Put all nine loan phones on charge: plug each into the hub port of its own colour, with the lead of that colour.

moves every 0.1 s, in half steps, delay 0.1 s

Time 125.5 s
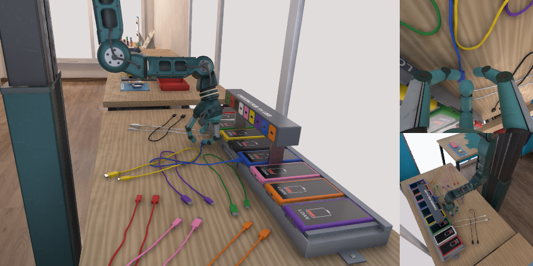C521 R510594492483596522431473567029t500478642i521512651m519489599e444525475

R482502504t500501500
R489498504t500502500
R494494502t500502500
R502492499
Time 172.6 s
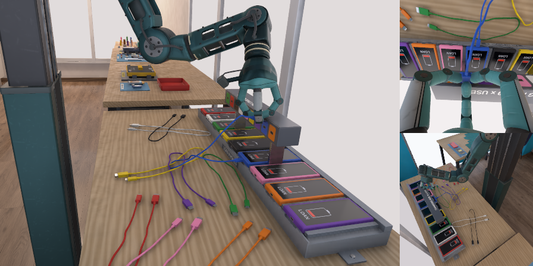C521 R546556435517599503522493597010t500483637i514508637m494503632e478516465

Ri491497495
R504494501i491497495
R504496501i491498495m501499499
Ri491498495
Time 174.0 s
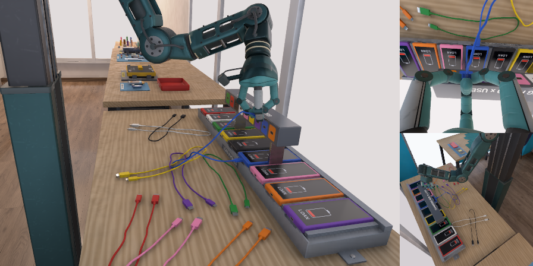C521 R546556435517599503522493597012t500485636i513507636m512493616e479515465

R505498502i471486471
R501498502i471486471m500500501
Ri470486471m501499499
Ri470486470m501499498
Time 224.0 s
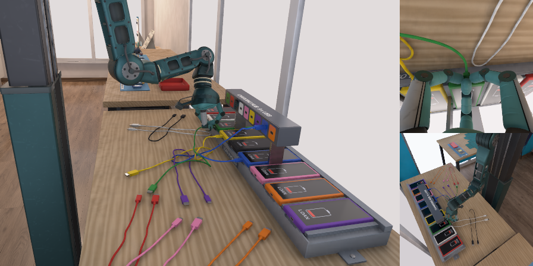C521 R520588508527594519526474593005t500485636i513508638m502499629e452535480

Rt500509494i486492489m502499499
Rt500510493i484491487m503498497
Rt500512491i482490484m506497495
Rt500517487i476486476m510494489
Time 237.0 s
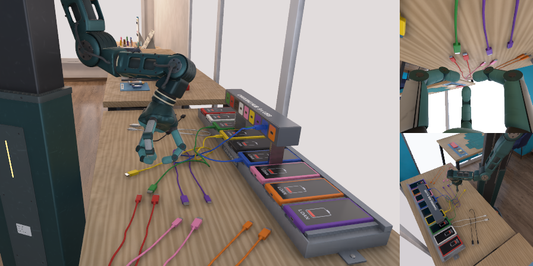C521 R480583416496577437573459446028t500478636i519511637m481511636e437519468

R499522503514502510500
hold
hold
hold
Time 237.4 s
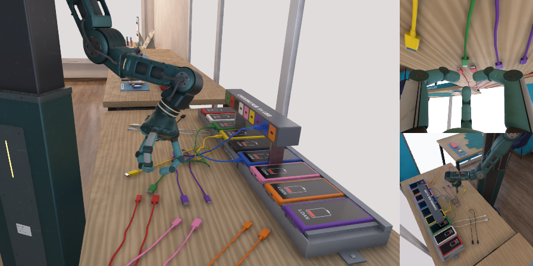C521 R480587416490582443574468441028t500478636i519511637m481511636e441518466

hold
R500500500
hold
hold
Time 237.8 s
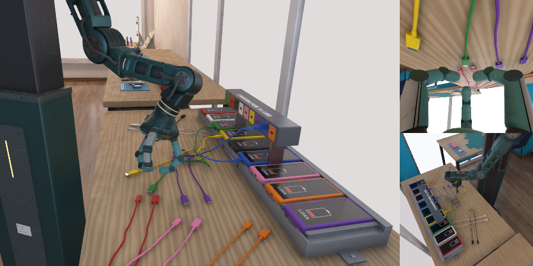C521 R480587416490582443574468441028t500478636i519511637m481511636e441518466

R499506498506500500500
R499514498513500500500
R500522494519502500500
R499528492523502498500
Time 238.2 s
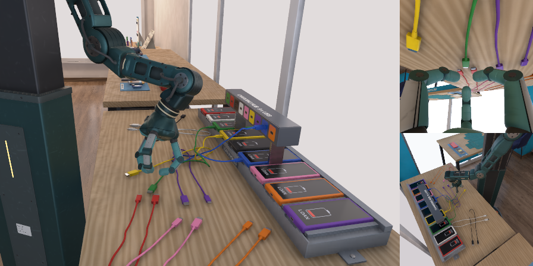C521 R480589416490585448574472440028t500478636i519511637m481511636e443516464

R499530492521502499500
R501528496515502499500
R499524498508500499500
R498520501
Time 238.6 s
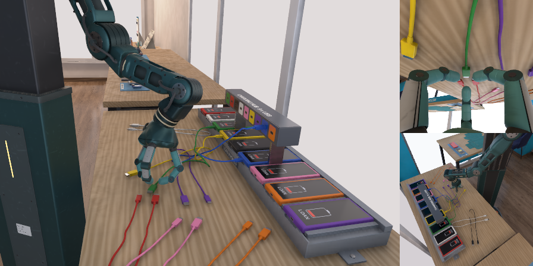C521 R480595415490591460573479435028t500478636i519511637m481511636e446513458

hold
hold
R500500500
hold
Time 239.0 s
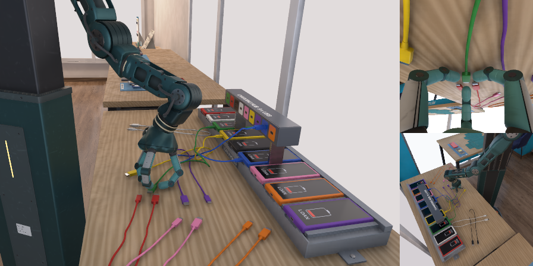C521 R480597415491591460574479435028t500478636i519511637m481511636e447513458

Rt500503500i497498499m502499500
R500502500500502500500t500505500i495497499m504498500
R502502499i495497500
Rt500504500i496498500m504498500
Rt500503500i496498500m504498500
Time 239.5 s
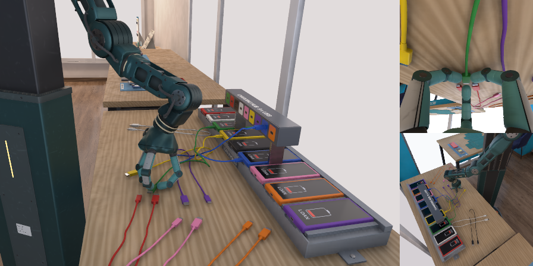C521 R480598415490591460573479435019t500482636i515509637m485509636e448512458

Rt500499500i501500500m504498500
Rt500498500m504498500
Rm504498500
R500502500503500501500m504498500
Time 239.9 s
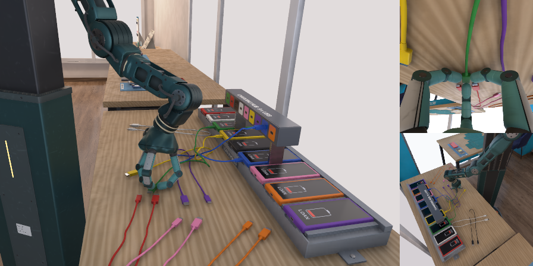C521 R480598415490591460573479435017t500481637i516509637m489506636e448512458

R500504500508500499500m504498500
R499506498516500497500m504498500
R497510499521500495500m504498501
R498514501525500493500
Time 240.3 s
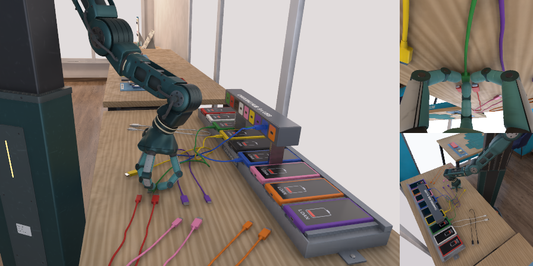C521 R480598415492595469573484433015t500480637i516509637m492504635e449510454

R499518503527500493500m503498502
R499520504526500495500
R498518505516500497500
R498516507t500502499i499499499m496503505
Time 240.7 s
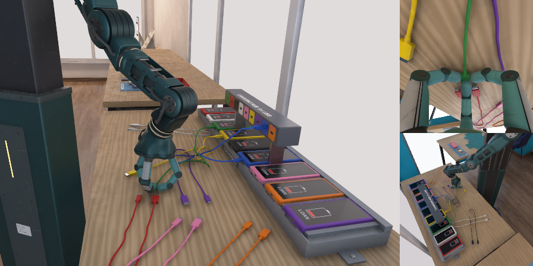C521 R480599414496599484572492431010t500480636i515509636m498501630e452505446

Rt500504499i496498498m496502505
Rt500506497i494496496m498501503
Rt500506498i494496497m499500504
Rt500507497i492496495m501500502
R498512507503500501500t500510494i488493491m505497499
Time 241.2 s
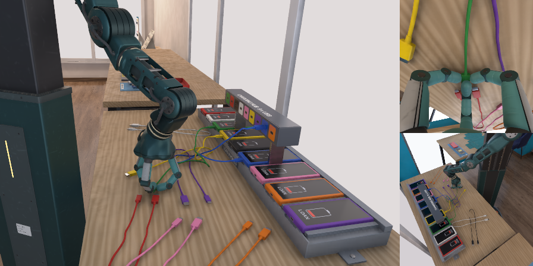C521 R480599415496599484572492431008t500481635i514508635m498501629e452505446

R498510507506500500500t500512494i486492490m506497498
R498508507508500497500
R498506507508500497500m502499500
hold
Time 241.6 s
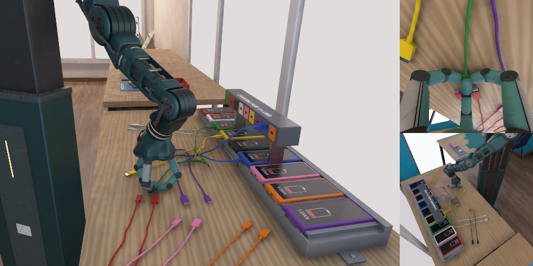C521 R480599415497599489572494431010t500482635i514508635m504498627e453504445

hold
hold
hold
hold
R500508506504500499500t500516489i479488482m506496494
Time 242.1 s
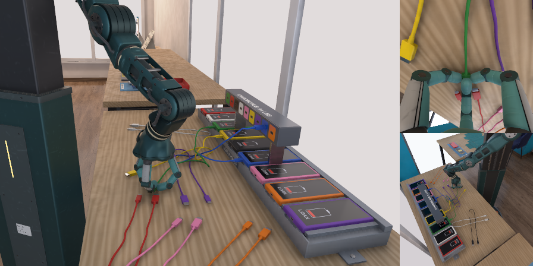C521 R480599415498599490572495431010t500482636i515508636m504498627e453503444

R500508506508500499500t500519486i477486478m509495491
Ri476486478
R498506507504500499500m504498497
R498506507504500499500m500500501e499500498
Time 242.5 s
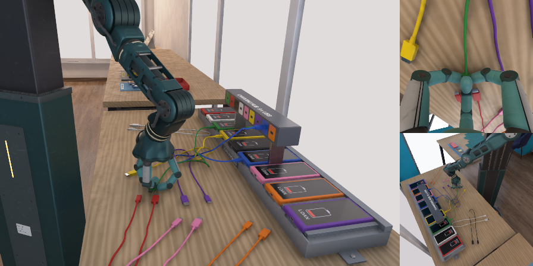C521 R480599415498600494572497431016t500482636i515508636m512493619e456498440

hold
hold
R498506507
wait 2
R500504506494500502500t500510493i486492490e481532526
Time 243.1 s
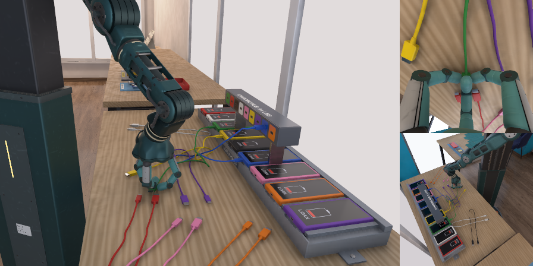C521 R480599416499600495572497431015t500482636i515509636m511494621e457497439

R501498508489500504500t500500499i499500500
R499496509480500505500t500499500i501500500m499501500
R498494505475500507500t500498500i502501500m498501500
R499494503468500507500t500497500i502501500m497502500
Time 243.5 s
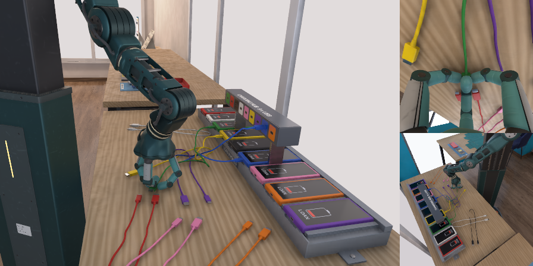C521 R480599416496599485572493431016t500482636i515509636m511494621e450508450

R501494502468500507500t500497500i503502500m497502501
R501496504468500507500t500494500i506504500m486508508
R501496504473500507500t500497500i505503500m478513512
R501498502482500504500t500500501i502501500m477513512
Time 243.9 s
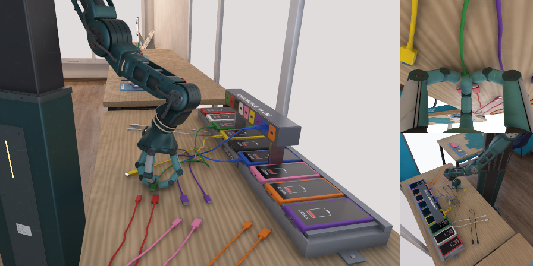C521 R480597416491593464573481434016t500477636i519511636m503498625e447513458

Ri499499500m483510508
Rm490506505
hold
hold
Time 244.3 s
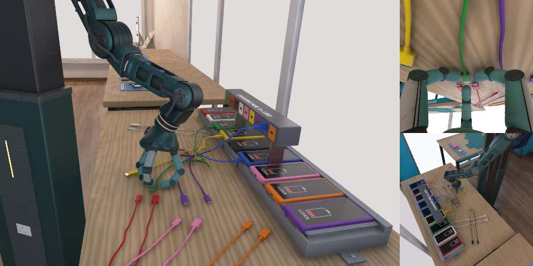C521 R480597416490591459573479435027t500478637i519511636m483510635e447513459

R499502503503486501500t500505500i498499501m502499501
R499504504504474501500t500506500i496498501m504498501
R499504503502480499500
R500502500500492500500t500505500i495497500m504497500
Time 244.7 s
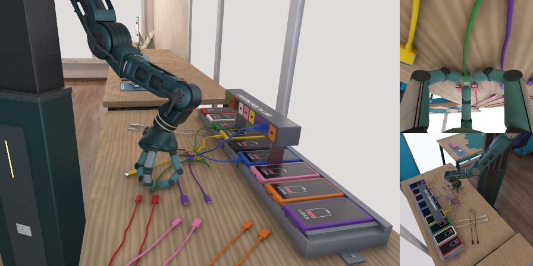C521 R480598417494591460580480443021t500482637i517510637m484509637e445514460

R500500500t500504500i498499500m505497500
Rt500499500i500500499m505497500
Rm505497500
Rt500498499m505497500
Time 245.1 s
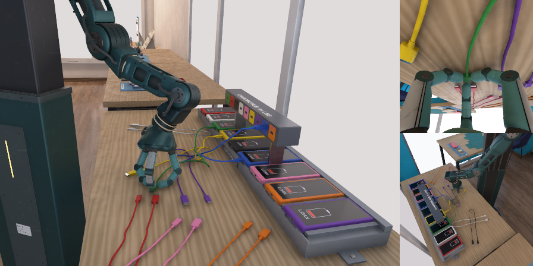C521 R480598417495591460581480444016t500484637i516509637m489506637e445514461

Rm505497499
R500502500502500499500m505497500
R500504500504500499500t500501499m501500499
R498506501508500499500t500506497i494497497m505497496
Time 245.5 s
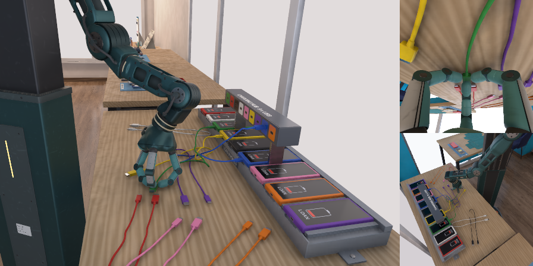C521 R480597416495592460581480444013t500482637i516509636m493504636e445514460

R499504503t500510495i489494493m509495492
R499498503t500512493i486492490m512493490
R501490502t500511493
R500482500t500510493i486492490m504498498
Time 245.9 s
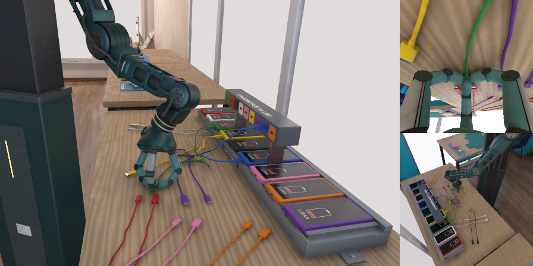C521 R480597417495593463581482444008t500484637i516509636m502499628e445514460

R500476500t500506496i490494494m496502505
R498474501t500505497i492495496m494504507
R500478500i492495495m495503505
R500488500
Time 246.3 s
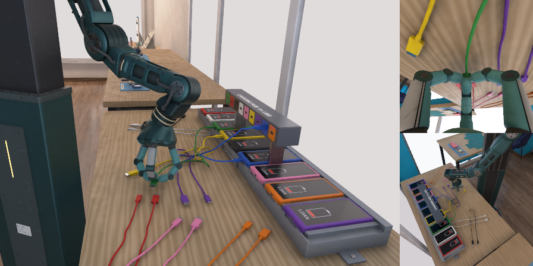C521 R480592417495593463581482444007t500484637i516509637m501500631e443515461

R500494500
hold
R500500500
hold
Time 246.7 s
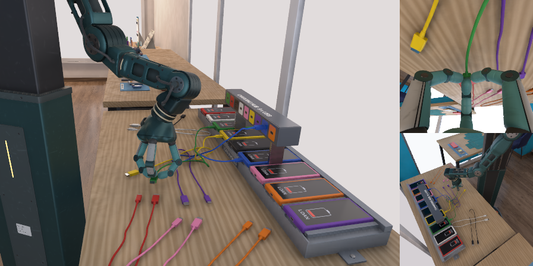C521 R480591417495593463581482444007t500484637i516509637m499500632e443516461

R502498499497500499500t500506496i491495494m501499499
R504484494488498489500t500507495i490495493m502499498
R509468495476494481500i489494493
R520454516471476478500i489494493
R532446542473456482500t500508495i488494492m502499499
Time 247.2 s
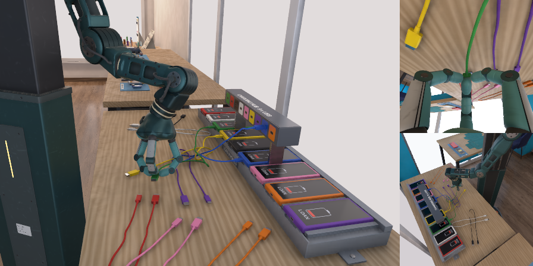C521 R482587416504588453580469449007t500484637i516509637m501500631e435520468

R538446567479442488500i488494492
R540450584487434494500t500510493i486493490m503498497
R537454593491432499500t500511492i485492488m504498496
R534456596492436503500t500512491i483491487m505497495
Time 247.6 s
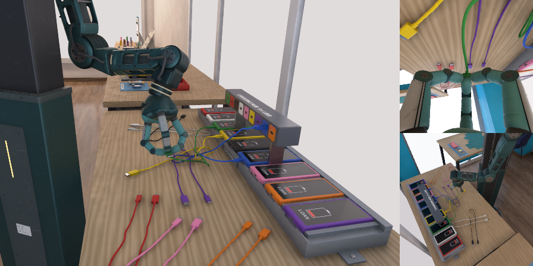C521 R491575431532580450590458491009t500484637i516509637m503498629e423524477

R534458596494438502500t500514490i481490485m505497496
R534460596494436500500t500515489i479489483m504498496
R530462598494438500500i479489483m502499498
R530460600496440499500i479489483
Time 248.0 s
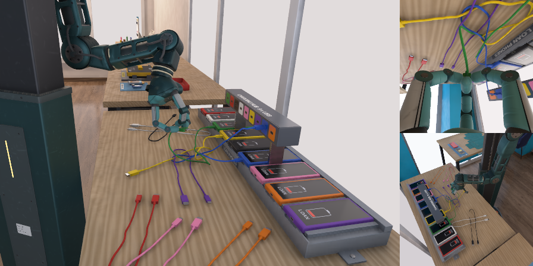C521 R498567451551579466585460534013t500484637i516509637m508495624e418524481

R529460600496444501500i479489483m500500501
R526460599494444502500
R526460599494446502500t500513490i481490485m499501502
R526460599494446502500t500510493i485493490m495503505
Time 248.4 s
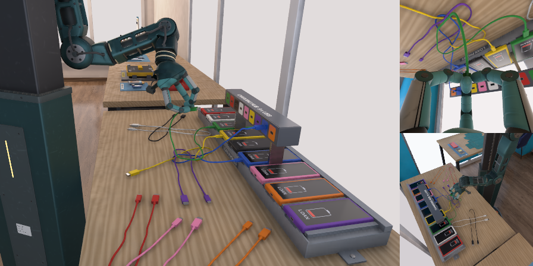C521 R504558473560579486564463567013t500484637i516509637m508495625e418524483

R526460599496448501500t500507495i489495493m492504507
R528460598496448499500i489495493
R530466598494450502500i489495493m496502503
R534476590494456506500i489495493m499501500
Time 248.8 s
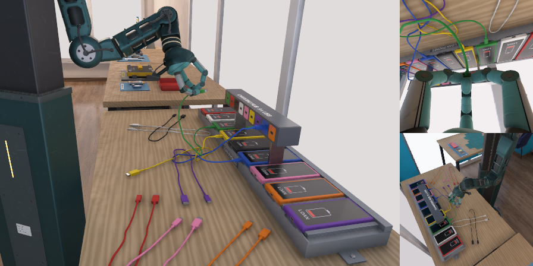C521 R510550494561579505535467588008t500484637i516509637m502499631e424523487

R539502565496472512500i489495493
R545526537495488517500i489495493
R545528518497496516500i489495493
R537516510498498513500t500509494i487494491m502499499
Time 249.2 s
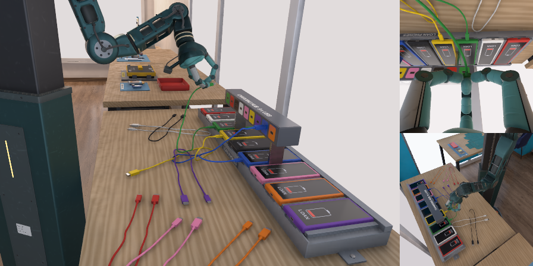C521 R518552507552585512522473594007t500484637i516509637m501499630e436520492

R520506504t500510493i485493489m503498497
Rt500507495i489495492m500500501
Ri488495493m499501501
Ri488495493
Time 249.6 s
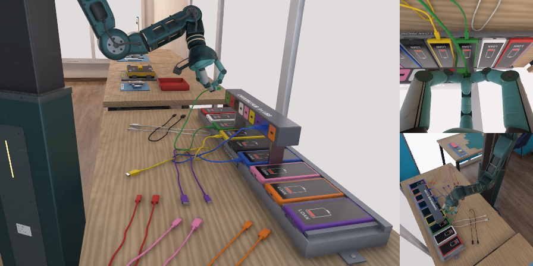C521 R522553508548587512523475594009t500484637i516509637m503498629e440519493

Ri488495493
Ri488495492
Ri488495492
Ri488495492
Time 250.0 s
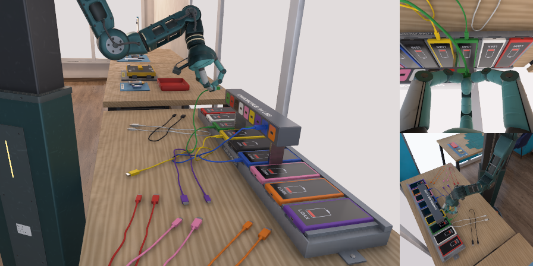C521 R521553508548587512523474594008t500484637i516509637m501499631e439519493

Ri488496492
Ri488496492
Ri488496492
Ri488496492
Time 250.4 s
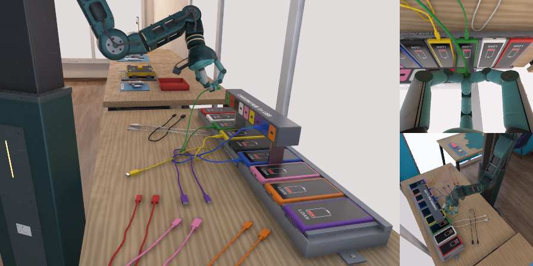C521 R521553507548587512523474594007t500484637i516509637m501499631e439519493

R508500499499502503500i488496492
R521498499498502507500i488496492
R531496498498502511500i488496492
R537494496496502514500i488496492
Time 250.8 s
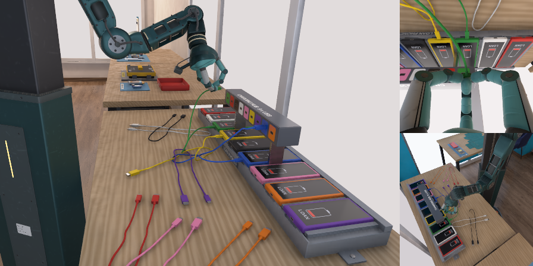C521 R524553507545588511524476594007t500484637i516509637m501499631e445516495

R539496495496504514500i488496492
R539496497498504513500i488496492
R533498497498502511500i488496492
R521504499499500509500i488496492
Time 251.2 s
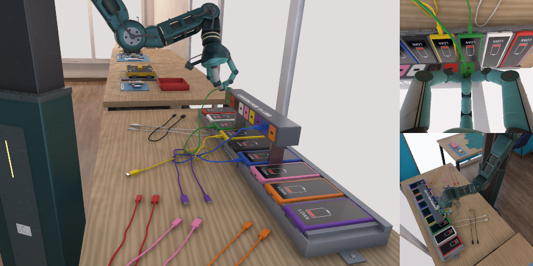C521 R532552506537593508529480594007t500484637i516509637m501499631e456510497

R511508500498500507500i488496492
Ri488496492
R500500500i488496492
Ri488496492
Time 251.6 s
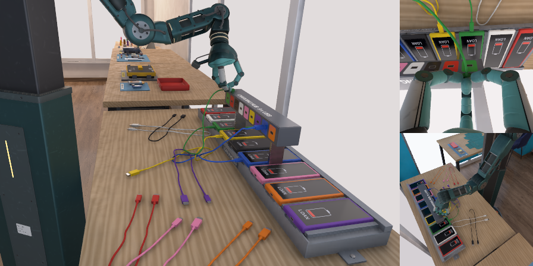C521 R534553506533594507529483594007t500484637i516509637m501499631e459508498

Ri488496492
Rt500505496i490497494m498501501
R500502500t500504497i491498495m497502502
Ri492499495
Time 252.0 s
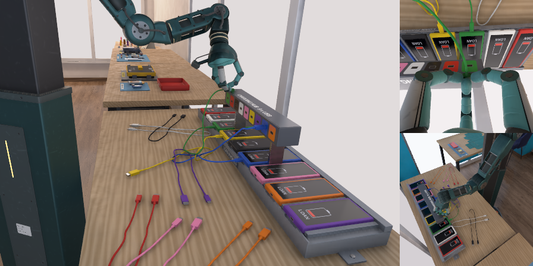C521 R534553506533594507529482594007t500484637i516509637m500500631e458508498

R500504500t500503498i493499496m497502502
R500506500i493499496
R500508500i494499497m498501502
R498510501i494499497
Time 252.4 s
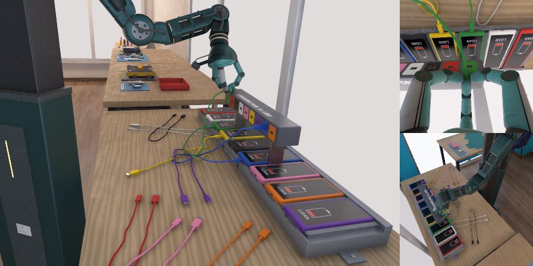C521 R534554506533594507529482594008t500484637i516509637m498501632e458508498

R498512501501500497500i493499497
R498514501501500496500t500504498i493499497
R497516499502500493500i493498496m499500502
R498516501502500493500t500505497i492498495
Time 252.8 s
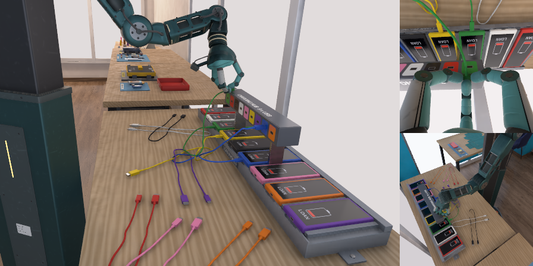C521 R534554506537593508529480594008t500484637i516509637m498501631e456509497

Ri491498495
Ri491498495
Ri491497495
Ri491497495
R500516500i492498495m498501504
